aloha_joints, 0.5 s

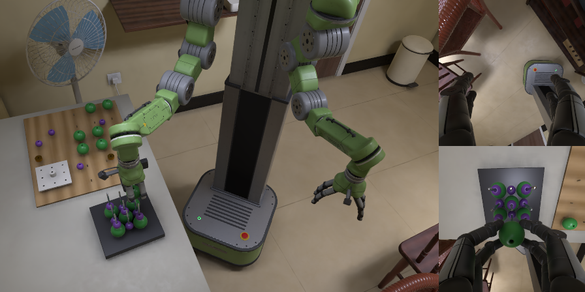R joints 0 5 61 41 129 135 -100, 566 -200 989, 0 0 -100, -66 -75 0, 24, tips 19 -20 146, 18 20 145, -18 20 146, -18 -20 145. L joints 40 -38 80 71 59 -147 109, 334 411 987, 0 0 -100, 0 -100 0, 126, tips 18 74 147, 18 -74 147, -18 -74 147, -18 74 147. Torso joints 806. Base. Camera 1145 231 1993, -65 -19 -74, -37 93 8
[0.703, -0.672, 1.394, 1.235, 1.029, -2.558, 1.897, 1.00, 0.018, 0.074, 0.147, 0.018, -0.074, 0.147, -0.018, -0.074, 0.147, -0.018, 0.074, 0.147, 0.006, 0.079, 1.072, 0.711, 2.256, 2.365, -1.743, 0.19, 0.019, -0.020, 0.146, 0.018, 0.020, 0.145, -0.018, 0.020, 0.146, -0.018, -0.020, 0.145, 0.806, 0.000, 0.000, 0.000]

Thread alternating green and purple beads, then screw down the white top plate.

[0.702, -0.672, 1.394, 1.234, 1.029, -2.558, 1.897, 1.00, 0.018, 0.074, 0.147, 0.018, -0.074, 0.147, -0.018, -0.074, 0.147, -0.018, 0.074, 0.147, 0.007, 0.088, 0.968, 0.745, 2.329, 2.256, -1.671, 0.08, 0.018, -0.010, 0.143, 0.018, 0.005, 0.140, -0.018, 0.004, 0.140, -0.018, -0.005, 0.140, 0.806, 0.000, 0.000, 0.000]
